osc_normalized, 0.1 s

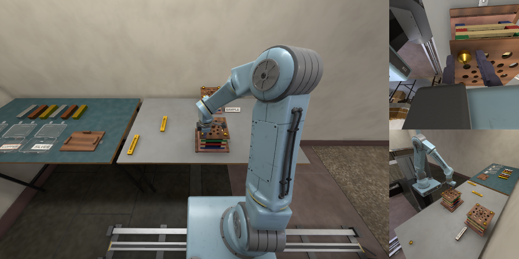R 462 130 161, -1 0 -100, 99 16 -1, 37. Base. Camera 18 184 713, 66 0 -75, 0 -100 0

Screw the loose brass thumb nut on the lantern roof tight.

[0.014, -0.017, 0.000, 0.000, -0.003, 0.326, -0.03, 0.000, 0.000, 0.000]
